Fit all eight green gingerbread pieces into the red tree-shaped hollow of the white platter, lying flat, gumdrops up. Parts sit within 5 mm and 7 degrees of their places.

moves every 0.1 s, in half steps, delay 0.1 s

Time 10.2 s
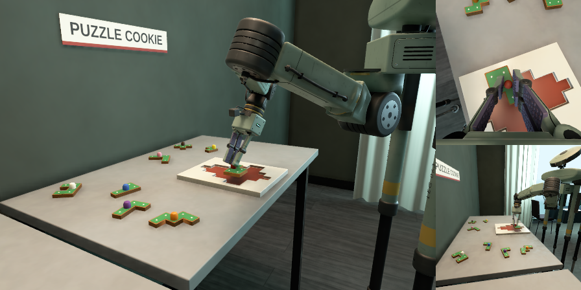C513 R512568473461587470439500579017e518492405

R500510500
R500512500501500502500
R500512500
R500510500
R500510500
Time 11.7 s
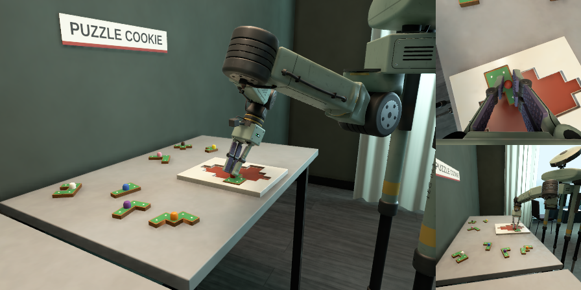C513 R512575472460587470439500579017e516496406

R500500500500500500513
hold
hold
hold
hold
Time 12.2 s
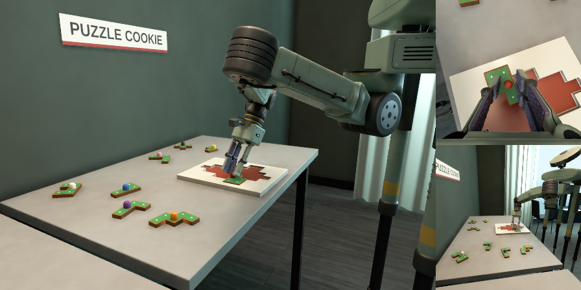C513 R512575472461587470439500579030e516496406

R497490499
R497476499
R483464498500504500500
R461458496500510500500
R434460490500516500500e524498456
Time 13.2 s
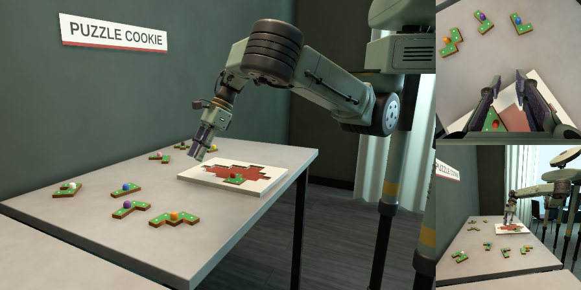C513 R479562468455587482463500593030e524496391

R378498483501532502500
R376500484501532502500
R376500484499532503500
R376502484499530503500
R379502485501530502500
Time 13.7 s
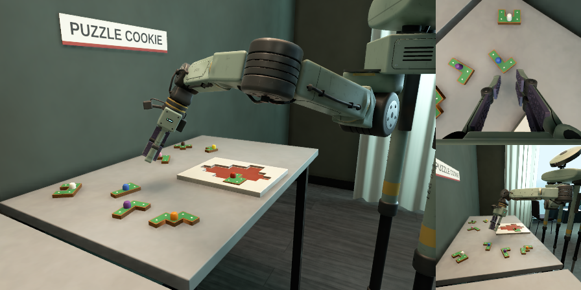C513 R445561463451587495492500600030e523504389

R379504485501532502500
R378508483501532502500
R377514486502530504500
R387520488502528504500
R397524489499526503500
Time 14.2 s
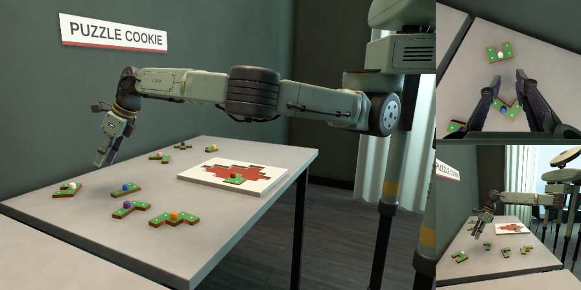C513 R415563459452587509517500598030e516513396

R414528491499522503500
R435530496501518502500
R456526498501512502500
R473524501
R488518502499502503500
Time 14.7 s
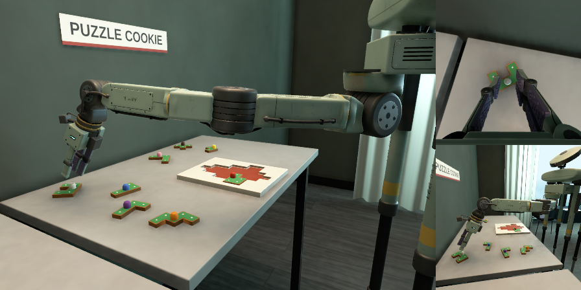C513 R396570456454587517534499594030e508522411

R495512503
hold
R501502502
hold
hold
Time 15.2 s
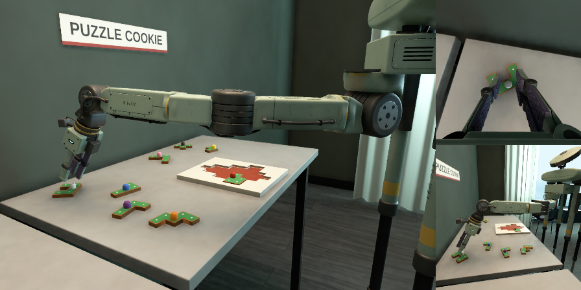C513 R395572457453587517534500594030e508523413

R500512500
R500524500
R500526500
R500518500
hold
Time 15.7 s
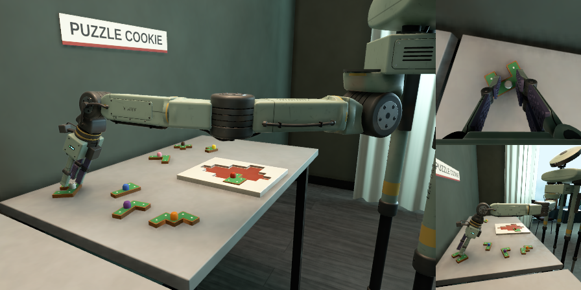C513 R395577457453587517534500594030e508525413

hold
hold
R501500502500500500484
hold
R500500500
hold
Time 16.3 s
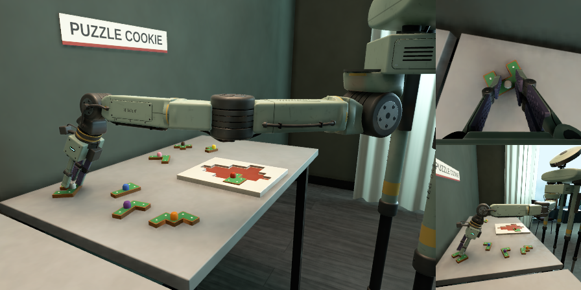C513 R395577457453587517534500594021e508526412

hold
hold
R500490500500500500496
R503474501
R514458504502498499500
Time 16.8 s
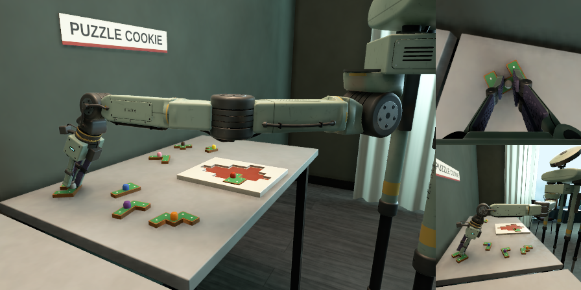C513 R395577457453587517534500594017e508525412

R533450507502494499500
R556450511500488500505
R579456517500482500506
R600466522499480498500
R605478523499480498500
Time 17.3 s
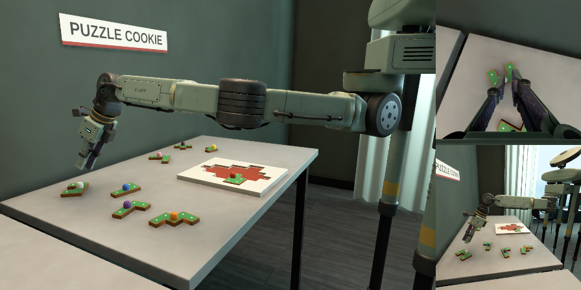C513 R410563460451586512524500597014e515514398

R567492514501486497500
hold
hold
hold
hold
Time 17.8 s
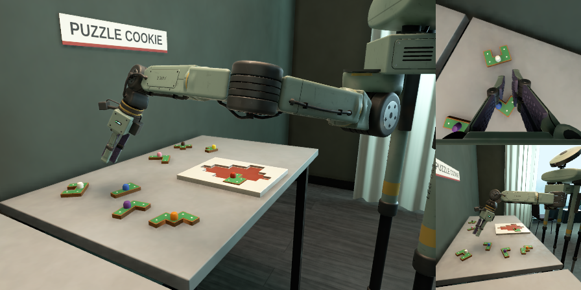C513 R421561463451587508516500599014e517511395

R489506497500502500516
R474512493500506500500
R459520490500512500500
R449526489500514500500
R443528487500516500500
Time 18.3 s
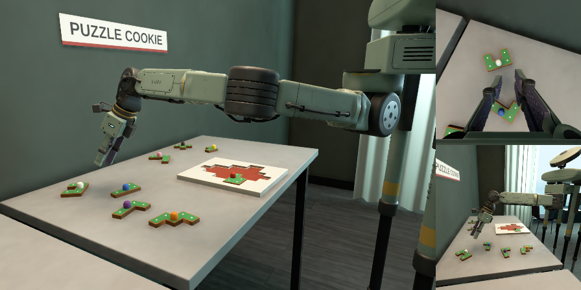C513 R416564461452587511521500598029e515513397

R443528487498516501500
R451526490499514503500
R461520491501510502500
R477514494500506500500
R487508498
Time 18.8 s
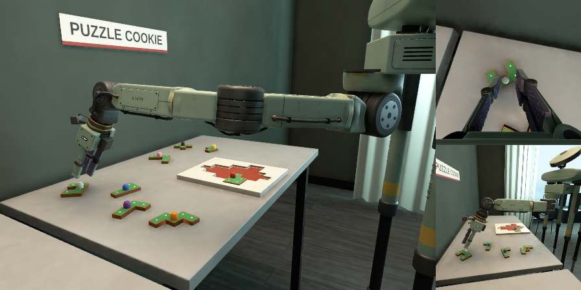C513 R402571458454587517533500594030e511521405

R495504498501502502500
hold
R500500500
hold
hold
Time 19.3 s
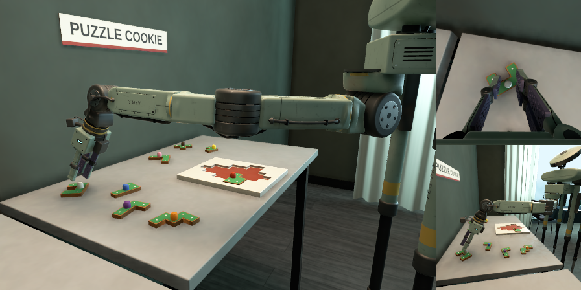C513 R400572458454587518535500594030e510522407

R499512498
R499526498
R499526498
R498516501498500501500
R500506500
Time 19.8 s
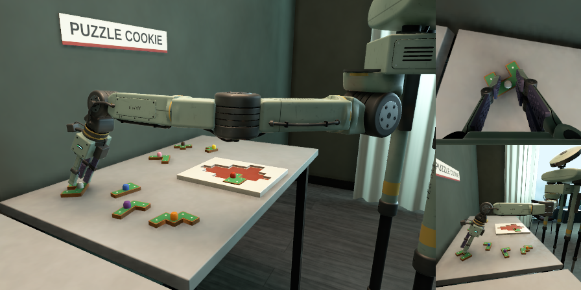C513 R400576458454587518535499594030e510524406

hold
hold
hold
R500500500500500500484
hold
hold
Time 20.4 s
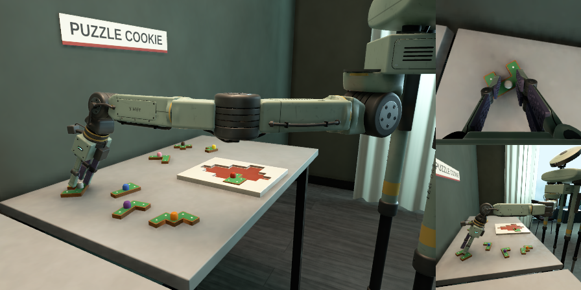C513 R400577458453587517535500594029e510525406

hold
hold
hold
R500498500
R501482502500498500496
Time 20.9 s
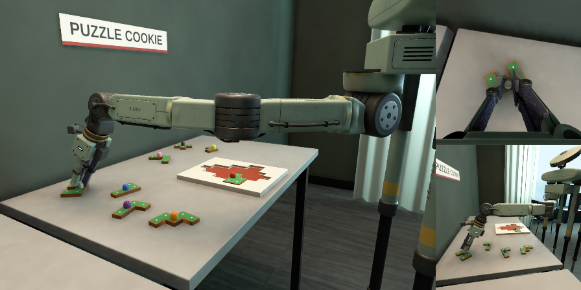C513 R400577458453587517535500594017e510525406

R505464502
R522452504500496500500
R543450509500492500500
R567452514499486498500
R587458519501482497500
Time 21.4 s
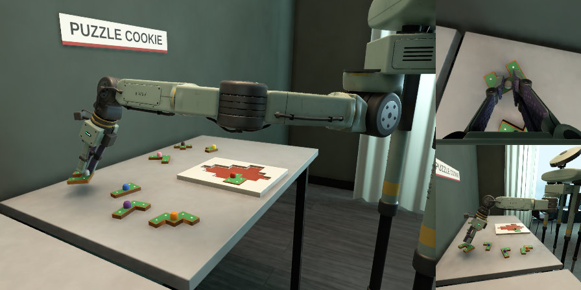C513 R409565460452587514529501596017e513516400

R603472523501478497500
R610482523502476499500
R611490525499476498500
R613494526499476498500
R611500525499476498500
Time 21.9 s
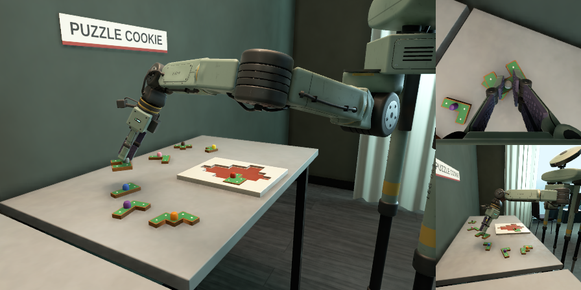C513 R436560466450586505510500600017e521506391

R608502524501478497500
R609500526501478497500
R612500527499476498500e500482509
R612500527499476498500e488510511
R613502526499476498500e483510520
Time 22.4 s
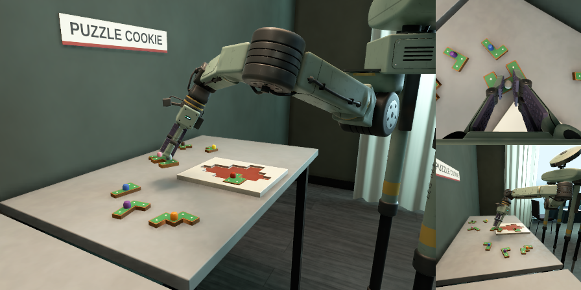C513 R466560472450586494488500599017e524499390

R612502527499474498500
R612502527499474498500
R612506527501476497500
R609510526501478497500
R603512524499478498500
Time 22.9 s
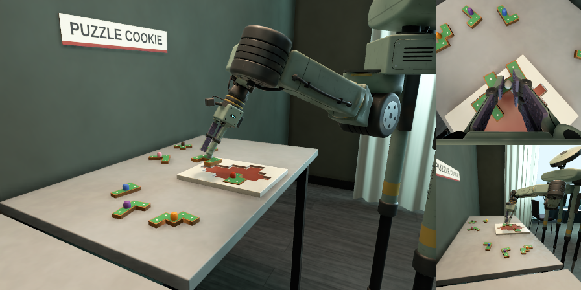C513 R497561479453587483466500594017e520496398

R594516523499480498500
R573518518499484498500
R558518515499488498500
R537516510501492497500
R521514505502494499500
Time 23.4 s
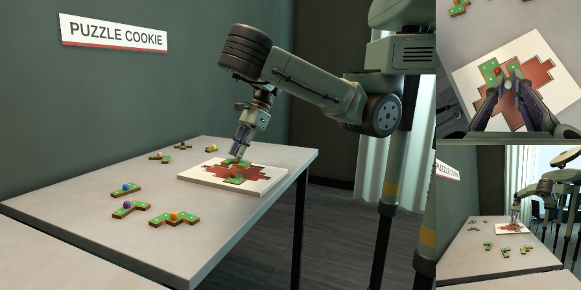C513 R518565484456586476452501588017e514493414

R508510502
R501508502
hold
R500502500
hold
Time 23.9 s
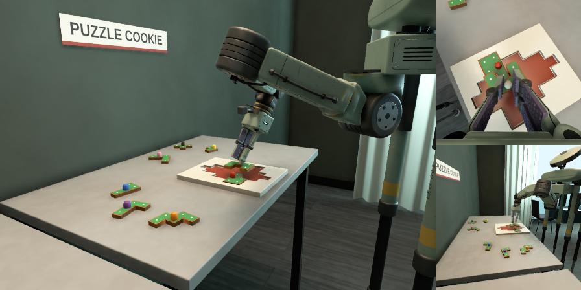C513 R519568484457587475450500587017e513494417

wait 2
R501504502
R502508504
R502510504
R501512502
R500512500
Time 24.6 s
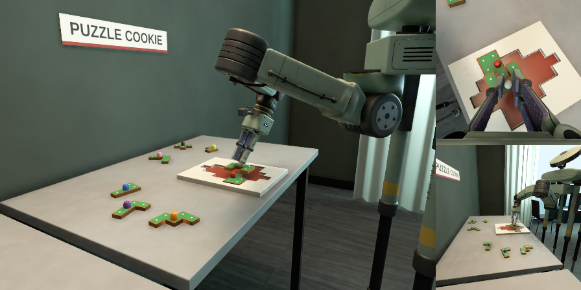C513 R520570485457587475450500587017e513495418

R500510500
R500510500
R500510500
R499508498
R501504497
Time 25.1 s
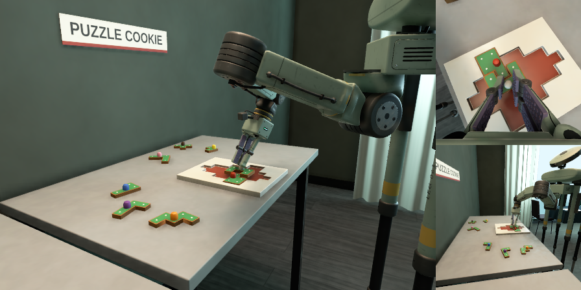C513 R519573484457587475450500587017e512497419

R501506497
R499508498
R500510500
R500508500
R500506500
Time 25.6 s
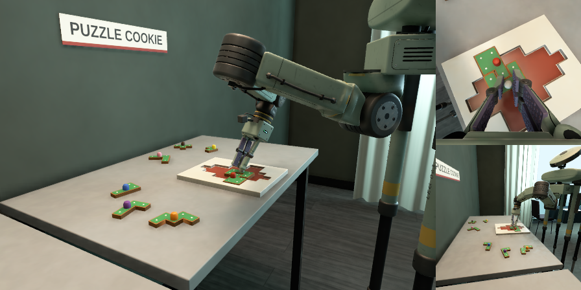C513 R519575484457587475450500587017e511498419

hold
hold
R500500500500500500513
hold
hold
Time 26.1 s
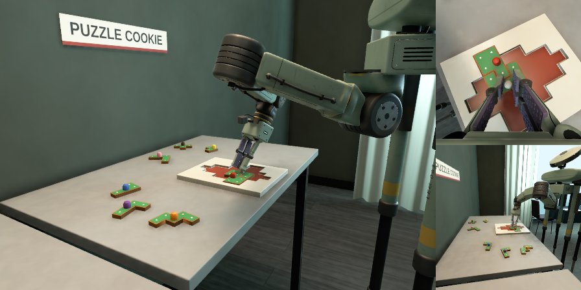C513 R519575484457587475450500587020e511498419

hold
hold
R500488500
R496474497
R484464488e512492476
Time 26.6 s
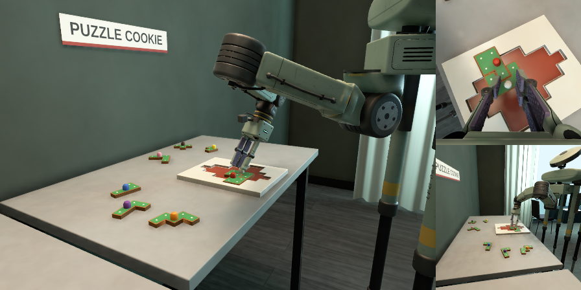C513 R519572484457587475451500587030e512496418

R471458475500498500500
R450460461500494500500
R433466447500492500500
R422476437500492500500
R414484432500490500500
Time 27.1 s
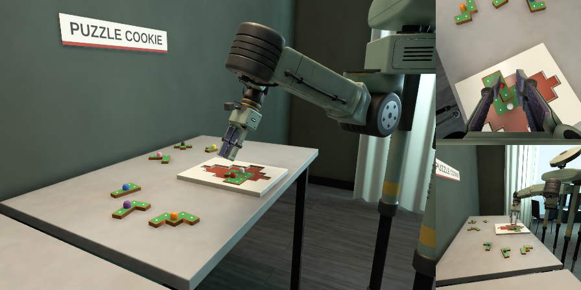C513 R504563472459587473446500584030e520495399

R414490432500490500500
R411494430498492501500
R411498430498492501500
R413500431500490500500
R410502428501490502500
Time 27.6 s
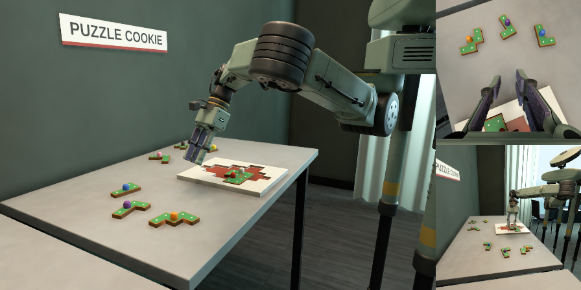C513 R482561455462587470439501579030e527497387

R412504431501492502500
R412508431500492500500
R412512433499492503500
R419518437499492503500
R427524444501492502500
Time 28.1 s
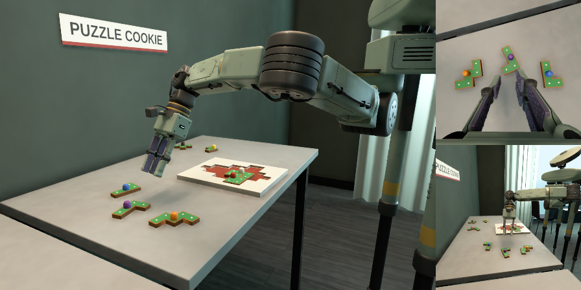C513 R458563435465587467433501574030e530501381

R440528455501494502500
R454528468498496501500
R468526478
R483524489501498502500
R492516498
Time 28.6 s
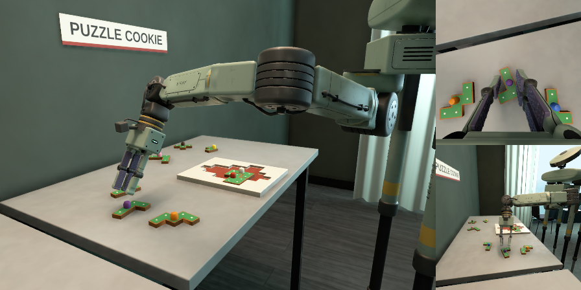C513 R444570425466588465429501570030e528506381

R498510501
hold
hold
hold
R498514501
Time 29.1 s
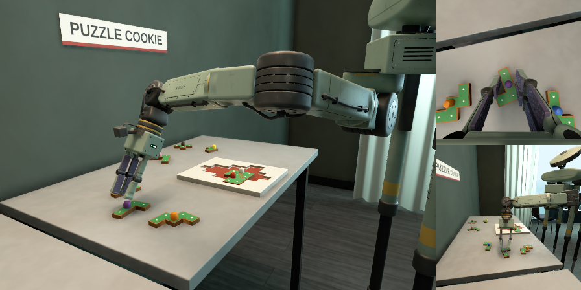C513 R444572425466588466429500570030e528508381

R498526501
R501526502
R501518502
hold
hold
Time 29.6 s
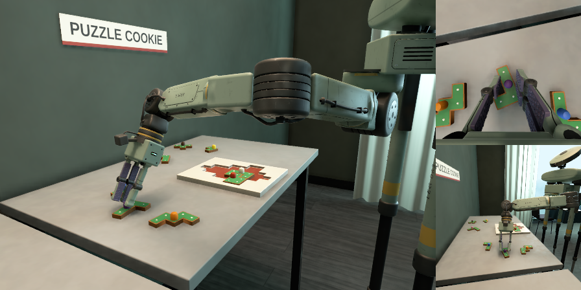C513 R444577425466588466429500570030e527511381

hold
R500500500500500500485
hold
hold
hold
R500500500500500500495
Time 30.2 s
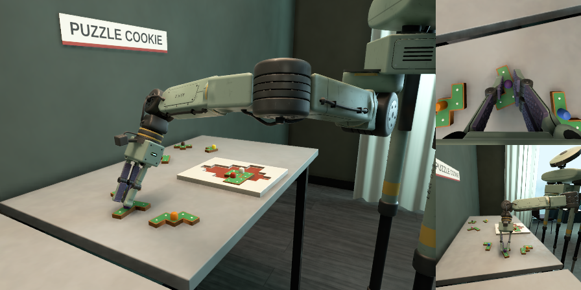C513 R444577425466588466429500570018e527511381

hold
R500490500
R501474502
R507458510500506500500
R519450524500516500500
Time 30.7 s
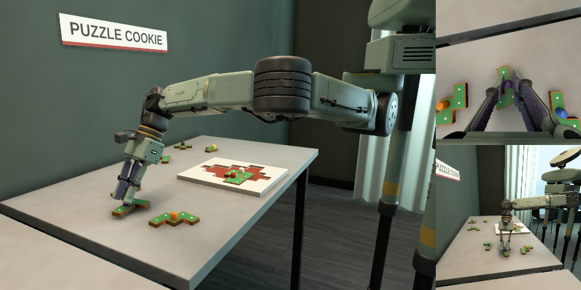C513 R444575425466587466429500570017e527509381

R531450538500526500500
R544456554500534500500
R554466567499544498500
R557478574499548498500
R563488580500550500500
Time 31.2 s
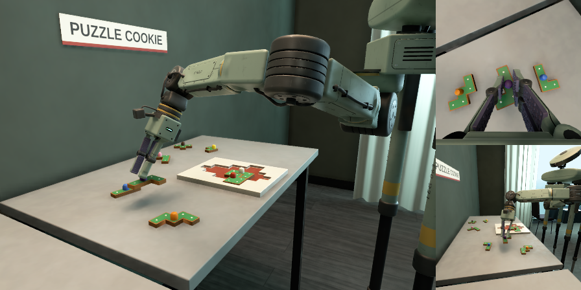C513 R454562437457587476451500587017e532502378

R565494581500554500500
R563496580501554497500
R563500580501552497500
R562502578502550499500
R563500580502552499500
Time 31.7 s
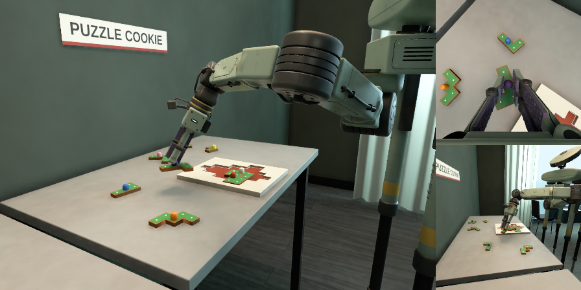C513 R473561461451587501503501600017e535502376

R563500580502552499500
R564502582502552499500
R563506580500552500500
R562508578500552500500
R559510577501550497500
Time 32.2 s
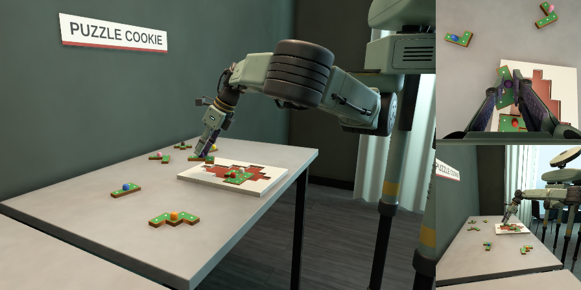C513 R489561481456587522546501589017e532505378

R555514570501546497500
R546518557500538500500
R535518545500530500500
R526516532502522499500
R515514519502514499500
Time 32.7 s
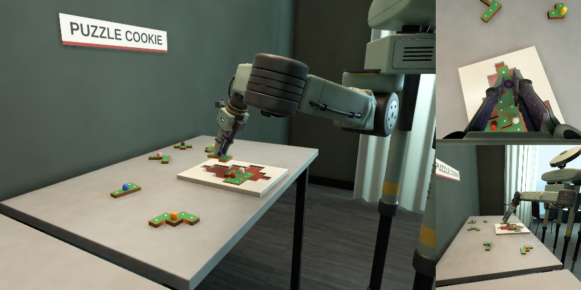C513 R504565499470588537578501562017e523510386

R507512510
R502508504
R500506500500500500500
hold
hold
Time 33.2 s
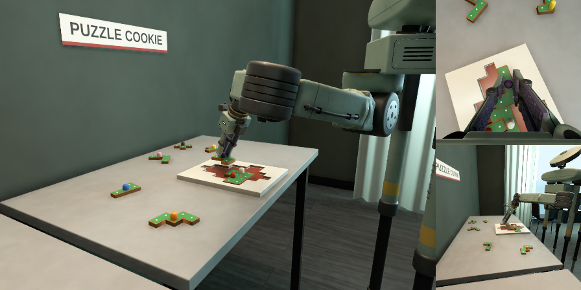C513 R505568501472587539581500559017e523511387

hold
R499502498
R499506498
R499510498
R499512498
R497512499
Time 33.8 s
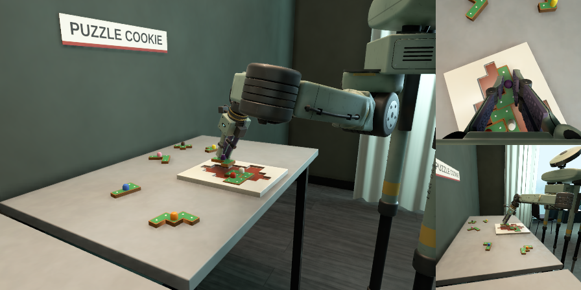C513 R505570501471587539581500559017e523512386

R497510499
R500510500
R502510499
R500510500
R500506500
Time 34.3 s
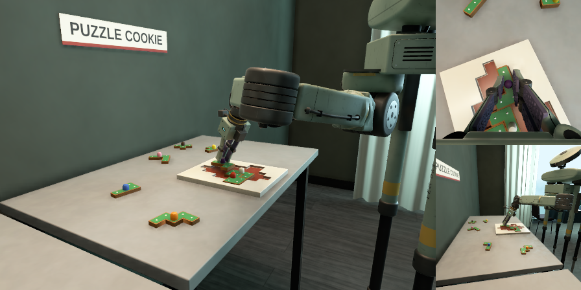C513 R505573501471587539581500559017e522513386

R502504499
R502506499
R501510502
R501510502
R501508502
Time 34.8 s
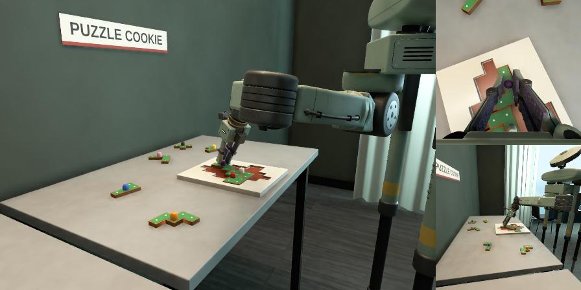C513 R505575501472587539581500559017e522515386

R500504500
hold
hold
R500500500500500500513
hold
hold
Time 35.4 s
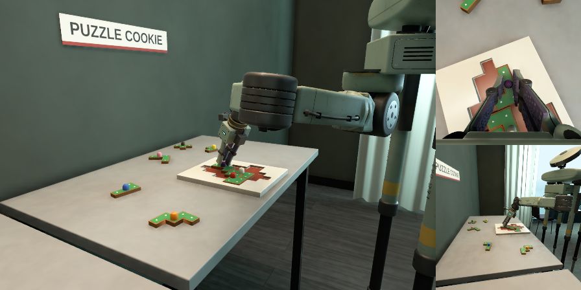C513 R505575501472587539581500559018e522515386

hold
hold
hold
R498496501
R498484501
R493470504500496500500
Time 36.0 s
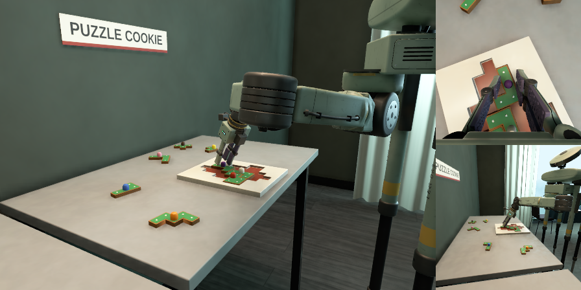C513 R505575501472587539581500559030e522514386

R478460514500488500500
R458458527500478500500
R436462541500466500500
R419470552500458500500
R407478559500452500500
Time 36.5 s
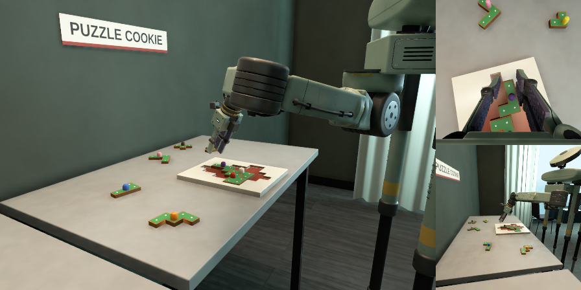C513 R496565506466587534570500571030e518508395

R401486561501448502500
R400494562499446503500
R401500561499448503500
R400506562501448502500
R403514560501450502500
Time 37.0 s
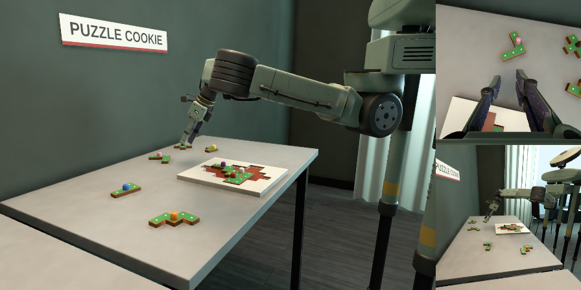C513 R469562523454588514529500596030e508504425

R408522558499452503500
R422528548499458503500
R438530537501468502500
R453530527501476502500
R470526516500484504500
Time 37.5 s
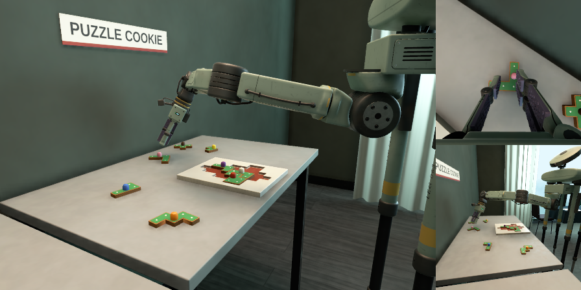C513 R447568538453588494488501599030e507511456

R482522509499492503500
R493516504
R497510499501500502500
hold
hold
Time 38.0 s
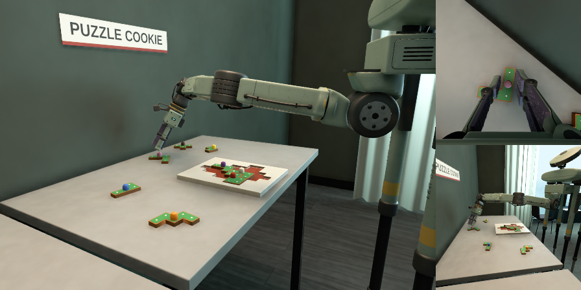C513 R443572540452587490480500598030e508515464

hold
R500514500
R499526498
R499526498
R499516498
